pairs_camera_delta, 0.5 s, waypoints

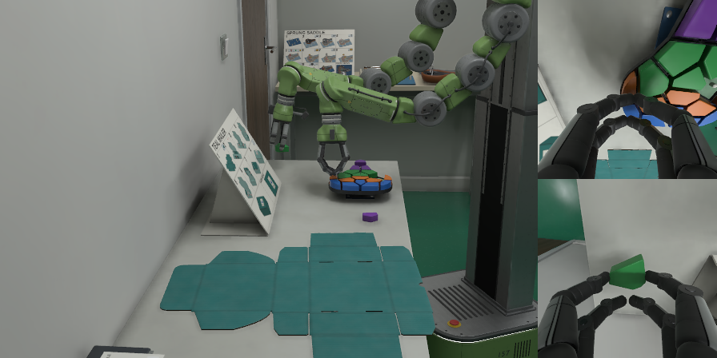R 28 -127 2378, -19 92 33, 0 34 -94, 45, tips 18 -30 146, 18 31 146, -18 9 141, -18 -9 141. L 200 -23 2090, 3 99 11, 100 -2 -7, 0, tips 18 14 144, 18 2 141, -18 -5 144, -18 6 143. Base. Camera 769, -3 -94 -34

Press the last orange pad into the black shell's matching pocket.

R: position x=+3 y=-2 z=+0 rotation rx=+0.0 ry=-0.3 rz=+0.2 grip=-15 thumb thumb_x=+0 thumb_y=+17 thumb_z=-4 index index_x=+0 index_y=-22 index_z=-6 middle middle_x=+0 middle_y=+0 middle_z=+0 ring ring_x=+0 ring_y=+0 ring_z=+0 | L: position x=+2 y=-3 z=-1 rotation rx=-0.3 ry=-0.2 rz=+0.5 grip=+9 thumb thumb_x=+0 thumb_y=-2 thumb_z=+4 index index_x=+0 index_y=-14 index_z=+6 middle middle_x=+0 middle_y=-9 middle_z=+3 ring ring_x=+0 ring_y=+8 ring_z=+3 | base forward=-1 left=+0 turn_left=+0.0
